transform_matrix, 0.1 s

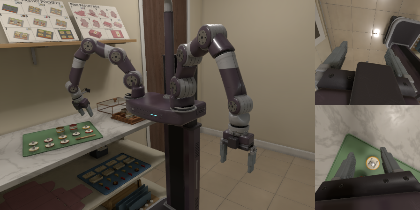R 227 -492 95, -40 -17 -90, -39 92 0, 61. L 173 527 97, 0 0 -100, 0 -100 0, 94. Base. Camera 885 858 542, -67 -69 -27, -71 71 -4
right matrix: -0.828 -0.388 -0.405 0.227 -0.351 0.922 -0.166 -0.492 0.437 0.005 -0.899 0.095; gripper: 0.061
left matrix: 1.000 0.000 -0.001 0.173 0.000 -1.000 -0.001 0.527 -0.001 0.001 -1.000 0.097; gripper: 0.094
base: 0.000 0.000 0.000

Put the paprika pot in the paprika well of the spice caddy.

right matrix: -0.779 -0.505 -0.372 0.282 -0.456 0.863 -0.217 -0.492 0.431 0.001 -0.902 0.091; gripper: 0.064
